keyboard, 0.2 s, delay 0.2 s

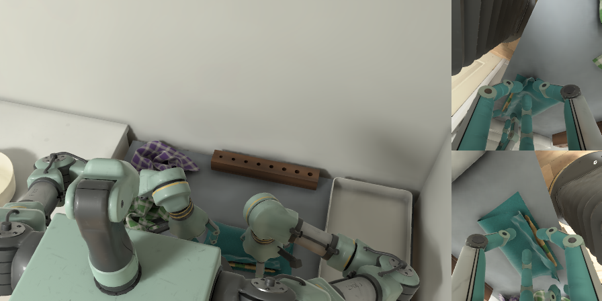R 94 1167 652, 3 99 14, -94 8 -33, 40, tips 0 -29 146, 24 14 145, -23 14 146. L -55 1160 678, 26 96 -6, -69 23 69, 20, tips 0 20 145, 14 -8 144, -14 -8 144. Camera 1205, 0 76 65, 100 0 0

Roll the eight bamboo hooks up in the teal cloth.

R> x5 thumb 0 3 -1 index -1 0 0 middle 2 -1 -1 L> z10
